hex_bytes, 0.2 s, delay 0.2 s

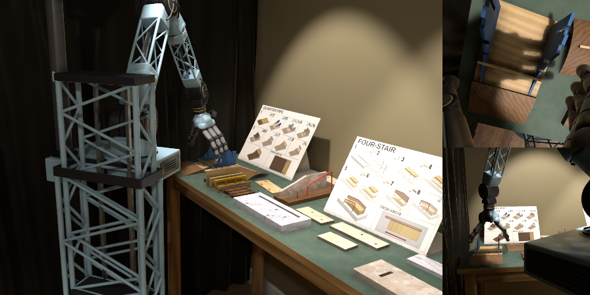R -66 560 2196, 16 98 12, 71 -2 -71, 152, tips 0 -105 168, 30 102 171, 0 102 171, -30 102 171. Camera 1505, 0 25 97, 100 -1 0

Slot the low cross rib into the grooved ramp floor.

6F699B7C487286067700080082281A8007F08098007EB80A8007FF7FB
